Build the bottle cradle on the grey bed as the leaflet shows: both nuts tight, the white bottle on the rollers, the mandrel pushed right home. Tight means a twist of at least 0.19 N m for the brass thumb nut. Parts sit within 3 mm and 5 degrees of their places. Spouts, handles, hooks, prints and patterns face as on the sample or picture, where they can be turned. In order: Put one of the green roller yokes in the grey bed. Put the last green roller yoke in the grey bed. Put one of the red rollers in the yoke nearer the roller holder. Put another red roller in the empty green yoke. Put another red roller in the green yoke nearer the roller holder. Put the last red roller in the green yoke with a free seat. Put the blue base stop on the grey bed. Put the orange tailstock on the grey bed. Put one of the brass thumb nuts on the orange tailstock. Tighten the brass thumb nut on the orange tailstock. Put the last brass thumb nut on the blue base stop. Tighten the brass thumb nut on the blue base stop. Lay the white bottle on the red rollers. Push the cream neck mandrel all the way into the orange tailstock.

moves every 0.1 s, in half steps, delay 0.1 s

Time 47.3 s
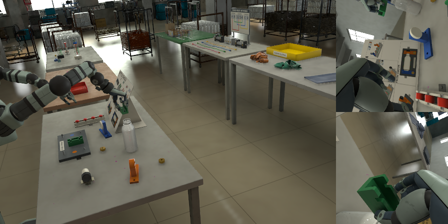C523 R425643607508597477594500535018t513519604i513560605m505537553r491535548e373588551 L332656680538589527411527537030t513490605i513432605m505464562r492466555e225598687

R461496426500558500500e462440512
R461498424501560502500e459444515
R463498424501560502500e459452515
R462498422500560500500e463460516
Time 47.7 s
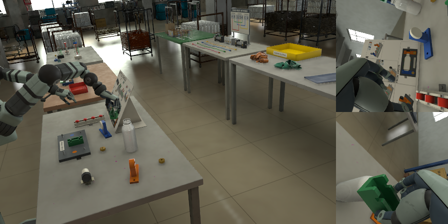C523 R416642591497597476600501491018t513519604i513560605m505537553r491535548e366575552 L332656680538589527411527537030t513490605i513432605m505464562r492466555e226598687

R462498422500560500500e466468513
R461502424500558500500e472474511
R461506424500558500500t502516496i501485496r500501499e476480510
R464518428500556500500e482486508
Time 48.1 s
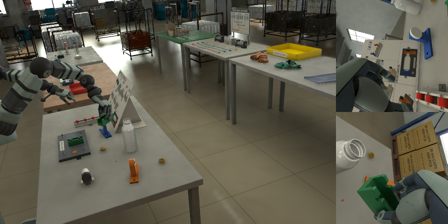C523 R408642574487597479586500449017t513519604i513560605m505537553r491535548e358567553 L332656680538589527411527537030t513490605i513432605m505464562r492466555e226598687

R468534433501550502500e489494510
R469554436501546502500e500504513
R470574440500544500500e511514515
R475580447500540500500e520522517
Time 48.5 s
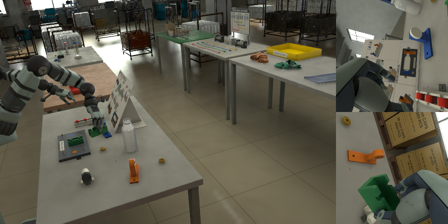C523 R400652560480597485560501420017t514519604i512560605m505537553r491536547e355565554 L332656680538589527411527537030t513490605i513432605m505464562r492466555e226598687

R476576453500536500500e529530505
R479560463500528500500
R486540475500518500500
R493522485500510500500
